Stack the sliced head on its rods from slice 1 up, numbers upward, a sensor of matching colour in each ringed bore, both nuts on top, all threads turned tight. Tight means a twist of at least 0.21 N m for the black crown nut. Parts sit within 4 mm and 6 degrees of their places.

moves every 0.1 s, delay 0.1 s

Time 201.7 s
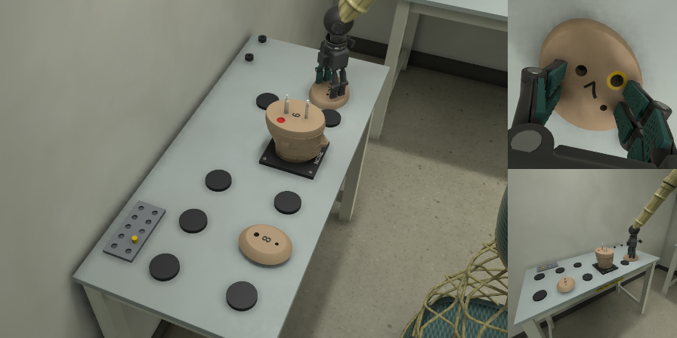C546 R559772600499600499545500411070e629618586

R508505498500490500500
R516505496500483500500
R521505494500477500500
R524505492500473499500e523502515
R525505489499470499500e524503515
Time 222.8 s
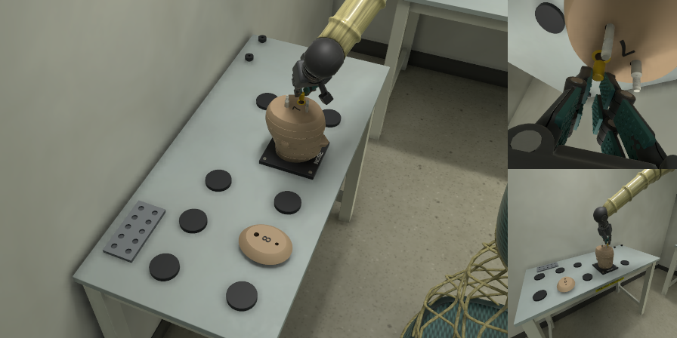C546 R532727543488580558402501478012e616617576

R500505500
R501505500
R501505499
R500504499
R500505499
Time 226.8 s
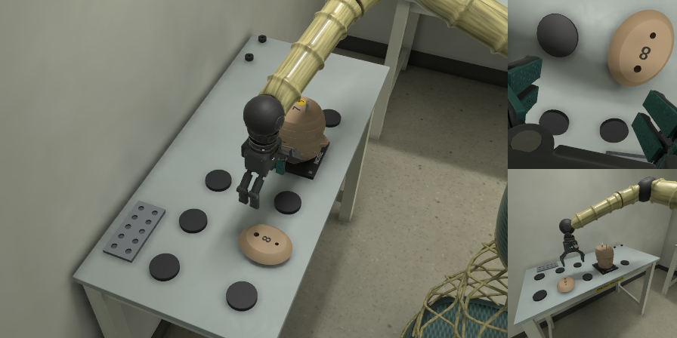C546 R505753473501600501450501413112e580653559

R485540464
R490533475
R494523485
R497512493
hold
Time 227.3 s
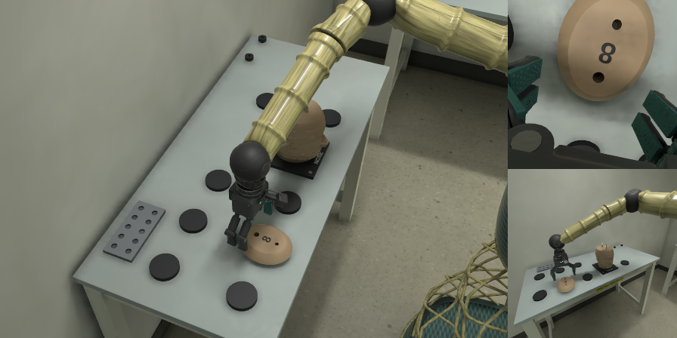C546 R499770459501600500451500413112e569666545

hold
hold
R500506500
R500511500
R500514500
R500513500
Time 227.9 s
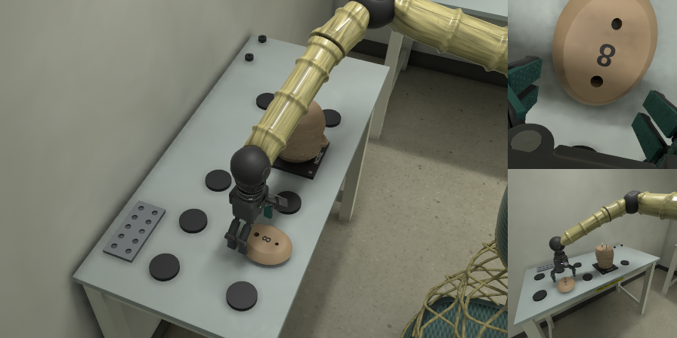C546 R499774459501600500451500413112e568669544

R501512500
R500511500
R500507500
hold
hold
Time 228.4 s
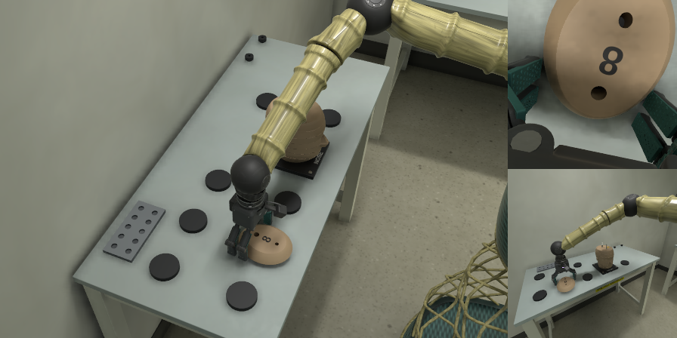C546 R499779459501600500451500413112e568672543

R500500500500500500460
R500500500500500500460
R500500500500500500460
R500501500500500500490
R500500500500500500490
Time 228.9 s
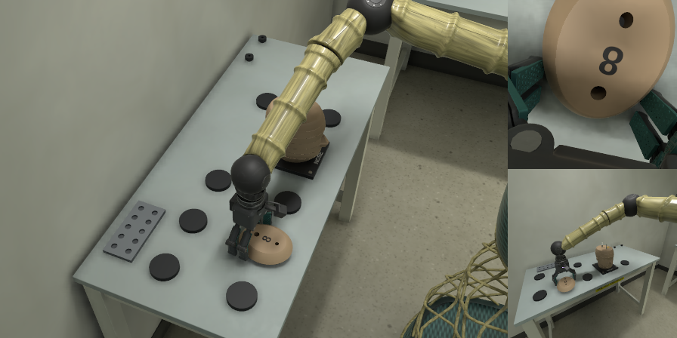C546 R499779459500600499451500413107e568672544

R500495500501500500490
R500488500
R501476501
R502466506
R505458518499499499500
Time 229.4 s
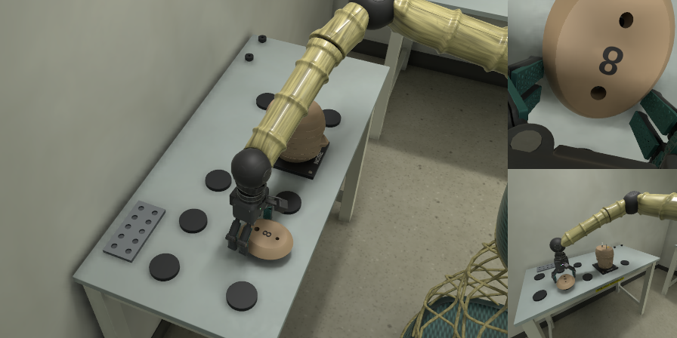C546 R499772460500600500451500413107e569668544

R508455530
R510455540500498499500
R511458545500498499500
R512461548500498499500
R512463550500498499500
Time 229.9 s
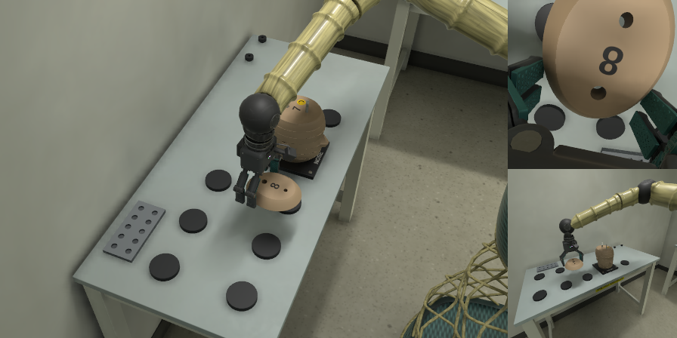C546 R504748479500600499453499411107e580655561

R513466551500497499500e532483535
R513468552
R513470553500498499500
R514473554500497499500
R513477553
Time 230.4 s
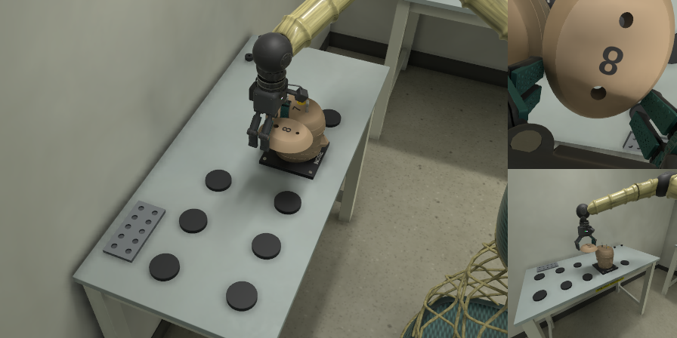C546 R511731508500600499458499409107e599647581

R513481552501498499500
R513488552501498499500
R513496550
R509506536500499499500
R504513518
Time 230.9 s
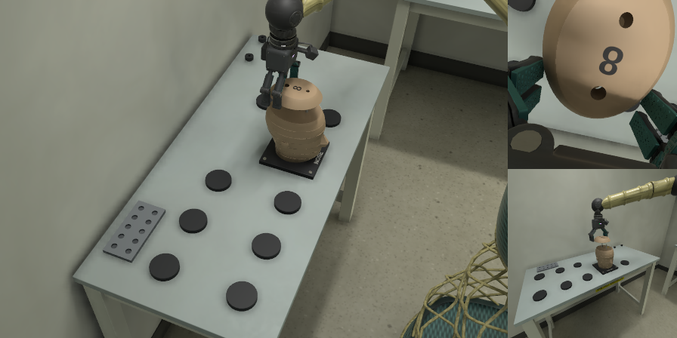C546 R518724535500600499461499408107e617647598

R501511505
hold
R501499500
hold
hold
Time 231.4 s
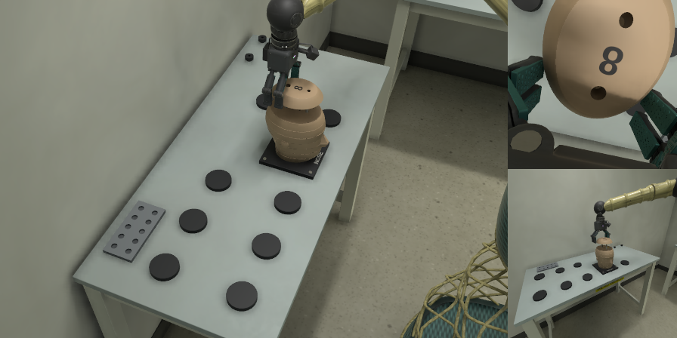C546 R518728538501600499462499408107e619649600

R500499499
R500499499
R500501499500499500500
R500503499
R500503499
R500503499500500500500
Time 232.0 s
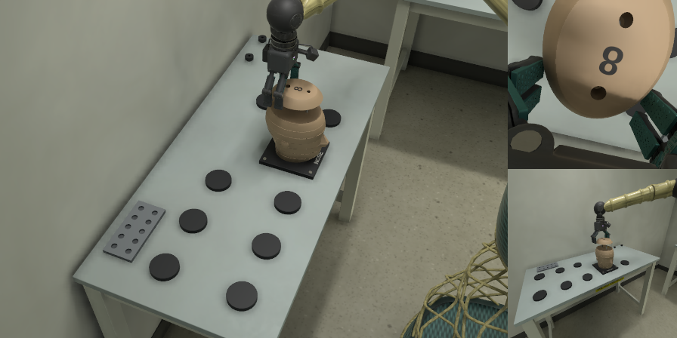C546 R518729538500600499463499407107e618650600

R500504499
R500504500
R500504500
R500505500
R500505499
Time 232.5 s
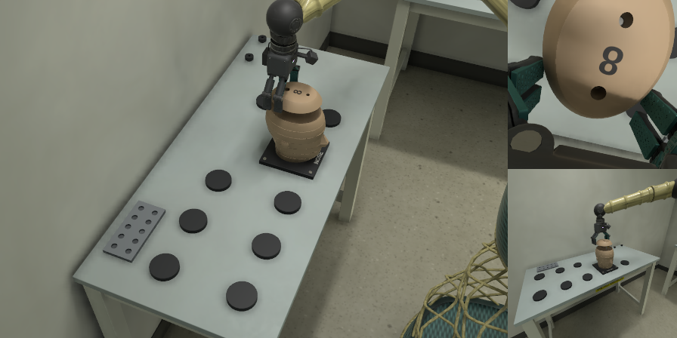C546 R518731538500600499463499407107e618651600

R500503499
hold
hold
hold
R501505500
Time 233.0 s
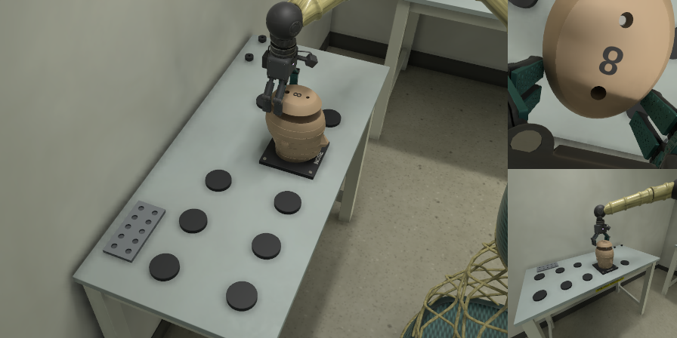C546 R518733538500600499463499407107e618652600

R501510500
R501512500
R501510500500500500500
R501505499
hold
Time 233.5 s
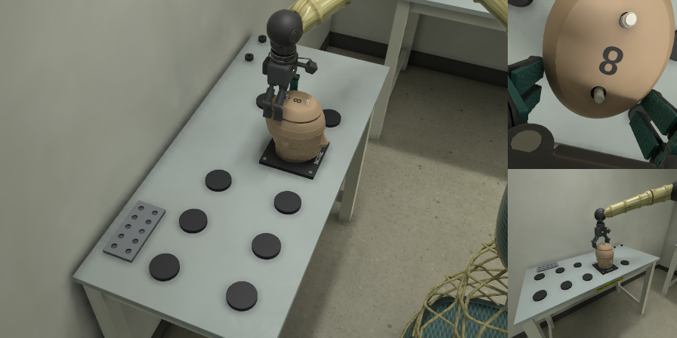C546 R518739538500600500463500407107e617654601

hold
R500500500500500500510
hold
hold
hold
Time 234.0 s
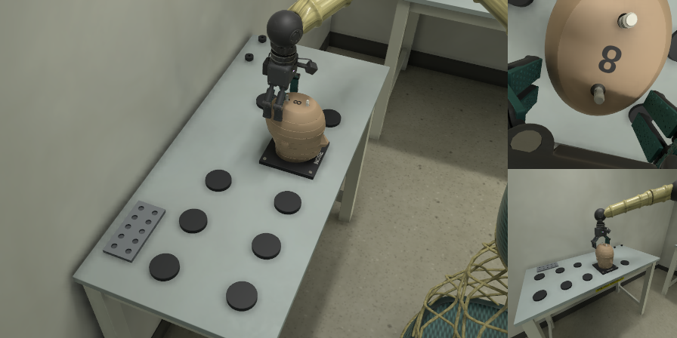C546 R518739538500600500463500407112e617654601

R500494499
R500485499
R496476504500501500500
R490472513500503500500
R485479526500506500500
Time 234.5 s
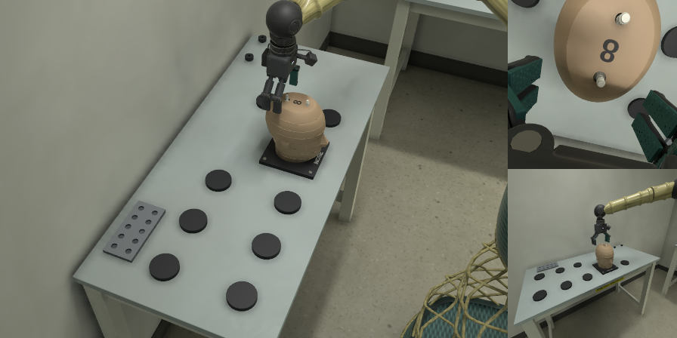C546 R517731540500600500462500408112e618651600

R484492539500510500500
R487502540500511500500
R491505530500509500500
R495503516501506500500
R498500505
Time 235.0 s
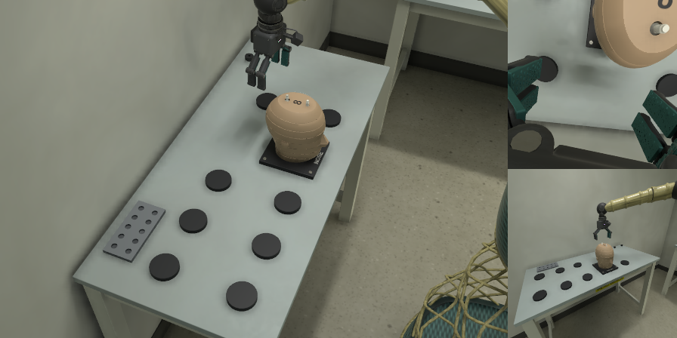C546 R510729558500600499446499416112e620652602

hold
hold
hold
R498502509500503500460
R496505521500507500460
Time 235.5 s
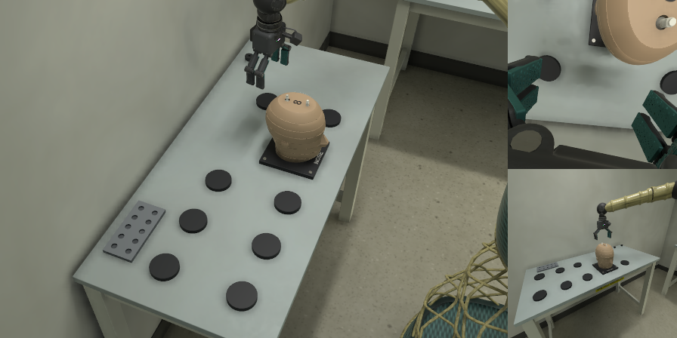C546 R509729560500600500444500417112e620652602

R493510535500511500460
R491514545500515500460
R490517551500518501466
R491519553500520501500
R492520554500520500500
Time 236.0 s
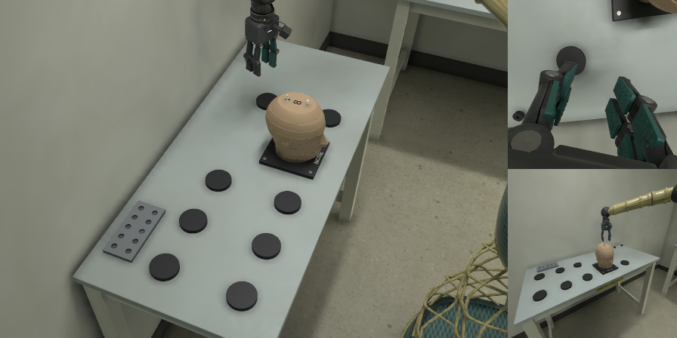C546 R505736581500600499425499434042e621657604

R492521553501520500500
R491522553501520500500
R492523552501520501500
R493524552501520501500
R494524552501519500500
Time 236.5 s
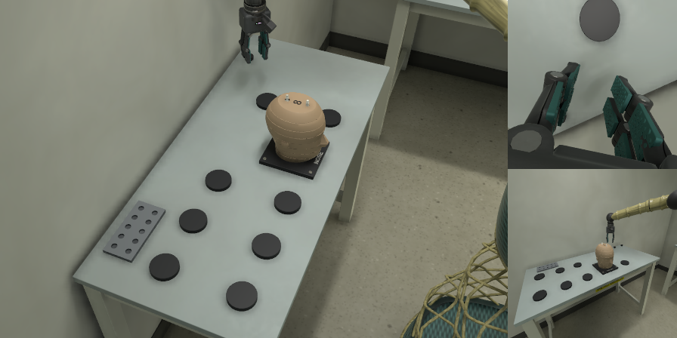C546 R500750614500600499404500471042e617668605

R494525552501518500500
R494526550501517501500
R494527546501516501500
R495526542501514500500
R496522530501509500500
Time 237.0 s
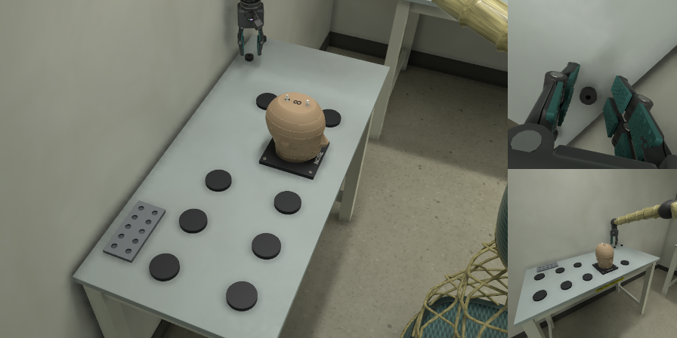C546 R497763639501600498400501500042e610680602

R497516517501504501500
R499508507
hold
R500499499501500500500
hold
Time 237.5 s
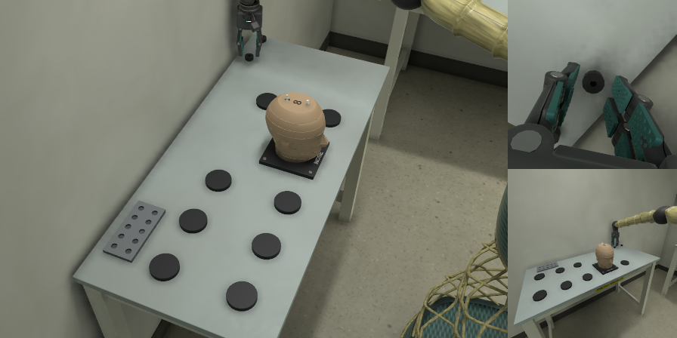C546 R496769646500600498400500506042e604688599

hold
hold
R500505499
R499511499
R499514499
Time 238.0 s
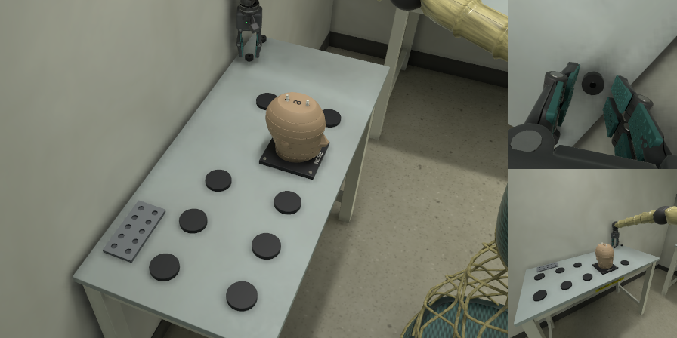C546 R496771646500600499400500506042e604688599

R500513499
R500507500
hold
hold
hold
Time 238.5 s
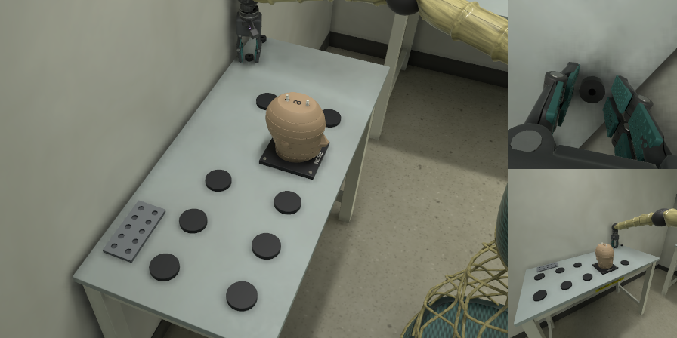C546 R496775646500600499400500506042e603692598

R501499499500500500460
R500499499500500500460
R500499499500500500460
R500499499500500500472
hold
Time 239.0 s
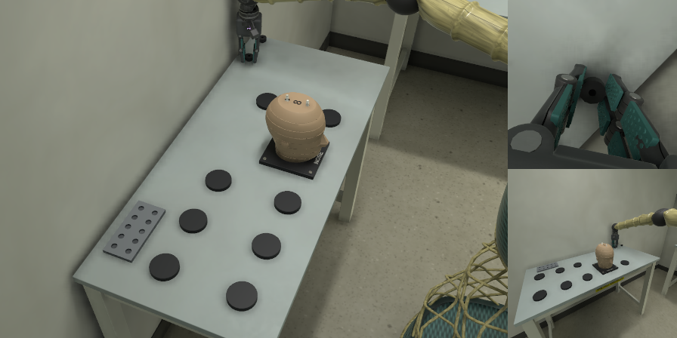C546 R496775646500600499400500506027e603692598

hold
R500496500
R500491499
R501483495
R503475488
R506469476500498500500
R509467463500494500500
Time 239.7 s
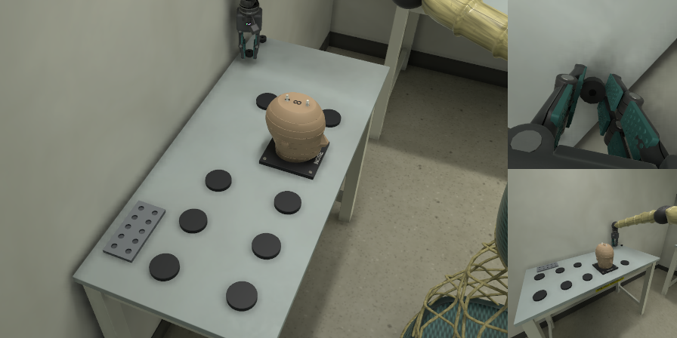C546 R497767642500600499400500505027e609683602

R511466454499489500500
R511467450499483499500
R511469449499478499500e518472506
R511470449499476499500
R511470448499475499500
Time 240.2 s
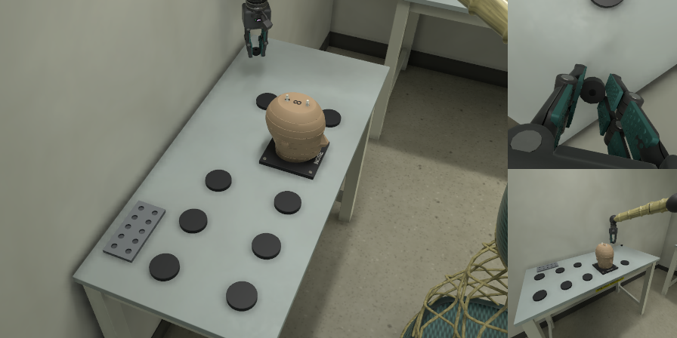C546 R503749617500600500403500475027e621666608

R512472448499474499500
R512473448499474499500
R511473447500474499500
R511473447500475499500
R512474446499476499500
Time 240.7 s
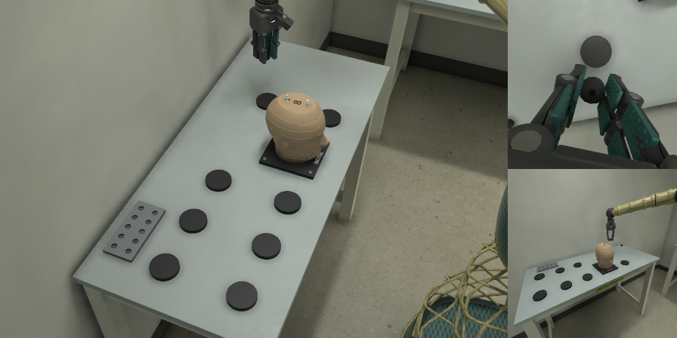C546 R509736591500600500423500436027e626658608

R512475446499480499500
R512477446499485499500
R512479444499491499500
R512480443499496500500
R512484444
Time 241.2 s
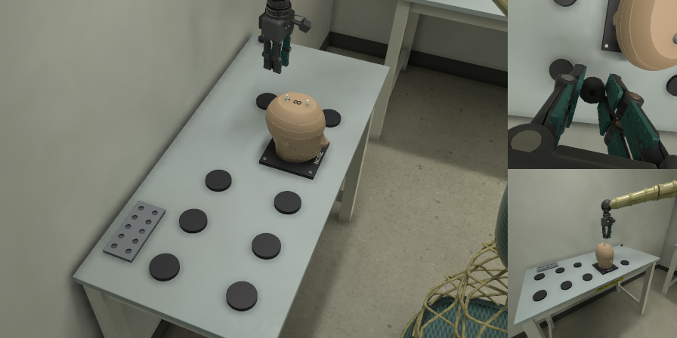C546 R517721559500600500448500415027e626648604

R511491447
R509500457
R505509473
R502511487
R501507496
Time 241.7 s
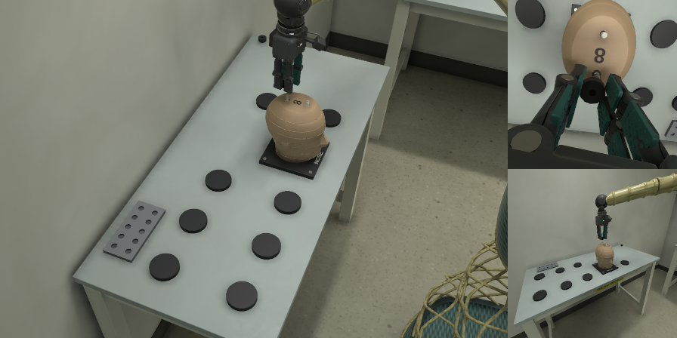C546 R522720538500600500448500415027e623644600

hold
R500499499
hold
hold
hold
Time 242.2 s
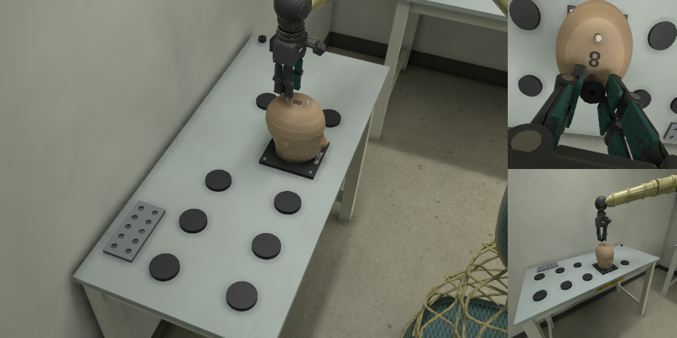C546 R522721537500600499448500415027e622645600

R501501500
R501502500
R500503500
R500503499
R500503499
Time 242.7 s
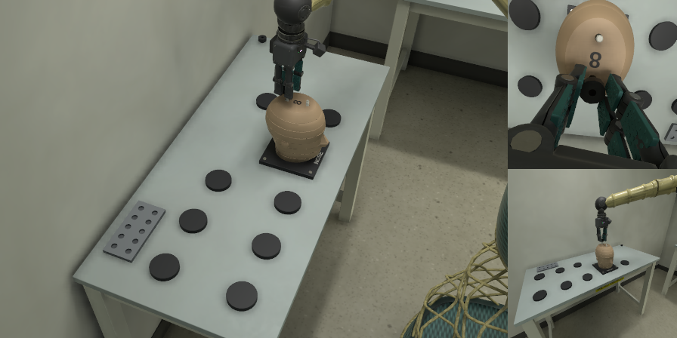C546 R522723537500600499448500415027e622645600

R500503499
R500504500
R500505500
R500504499
R500504499
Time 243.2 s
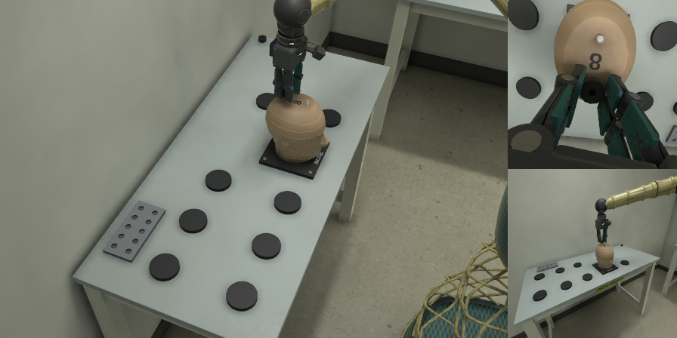C546 R522725537500600499448500415027e621646600

R500504500
R500504500
hold
hold
hold
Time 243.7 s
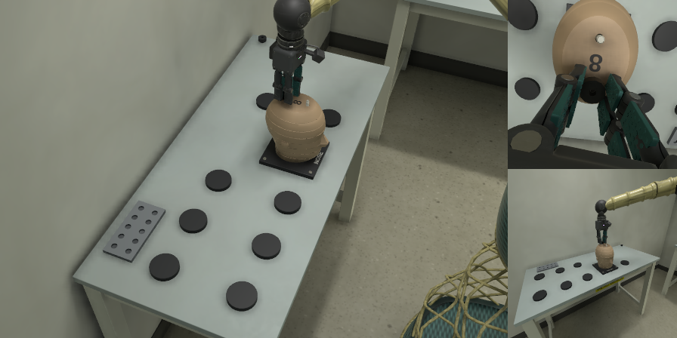C546 R522727537500600500448500415027e621647600

R500500499500521500500
R500500499500543500500
R500500499500550500500
R500500499500550500500
R500500499500551500500
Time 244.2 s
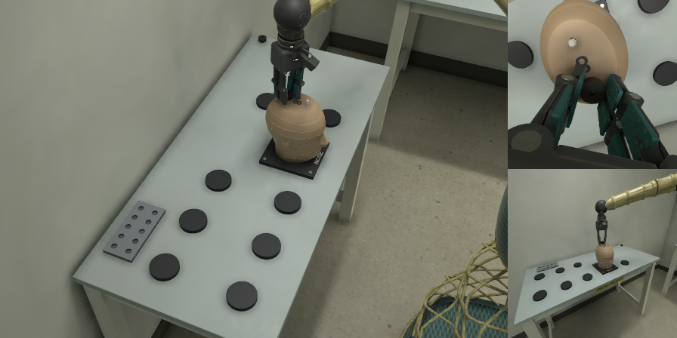C546 R522727537500600500408500460027e621643599

R500500499500552500500
R500500499500552500500
R500500499500553500500
R500500499500553500500
R500500499500553500500
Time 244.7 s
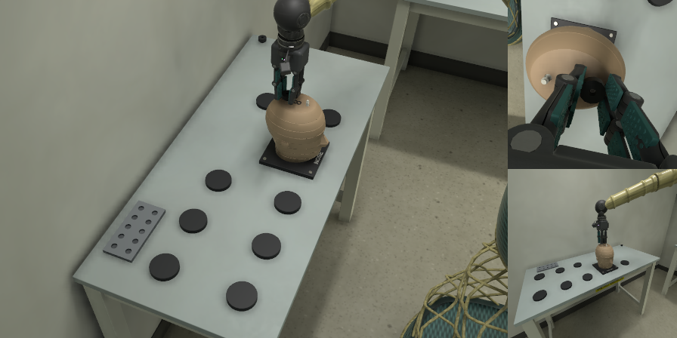C546 R522727537501600500424501565027e621633593

R500500499500553500500
R500500499500553500500e500478483
R500500499500552500500
R500500499500552500500
R499500499500553500500
